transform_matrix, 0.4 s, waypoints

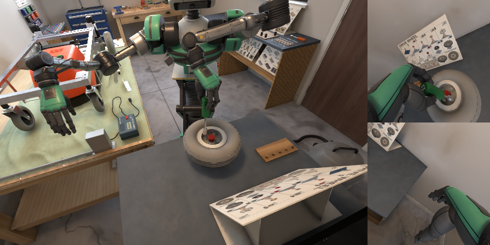R 584 -436 281, 0 0 -100, 89 46 0, 95, tips 15 -8 124, 21 102 126, 4 102 125, -12 103 122, -27 100 104. L 490 61 289, 1 -1 -100, -72 -70 0, 24, tips 15 -28 124, 24 -66 125, 6 -67 125, -10 -41 57, -21 -41 52. Base. Camera 1016 50 690, -72 -11 -69, -8 99 -7
right matrix: -0.462 0.887 0.002 0.584 0.887 0.462 0.003 -0.436 0.002 0.003 -1.000 0.281; gripper: 0.095; thumb: 0.015 -0.008 0.124; index: 0.021 0.102 0.126; middle: 0.004 0.102 0.125; ring: -0.012 0.103 0.122; little: -0.027 0.100 0.104
left matrix: 0.697 -0.717 0.009 0.490 -0.717 -0.697 -0.008 0.061 0.012 0.000 -1.000 0.289; gripper: 0.024; thumb: 0.015 -0.028 0.124; index: 0.024 -0.066 0.125; middle: 0.006 -0.067 0.125; ring: -0.010 -0.041 0.057; little: -0.021 -0.041 0.052
base: 0.000 0.000 0.000

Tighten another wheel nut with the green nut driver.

right matrix: -0.462 0.887 0.002 0.584 0.887 0.462 0.001 -0.436 0.000 0.002 -1.000 0.281; gripper: 0.096; thumb: 0.015 -0.009 0.124; index: 0.021 0.102 0.125; little: -0.028 0.102 0.104
left matrix: 0.696 -0.718 0.008 0.492 -0.717 -0.697 -0.008 0.064 0.011 0.000 -1.000 0.289; gripper: 0.010; thumb: 0.015 -0.043 0.120; index: 0.023 -0.060 0.123; middle: 0.006 -0.059 0.122; ring: -0.010 -0.043 0.056
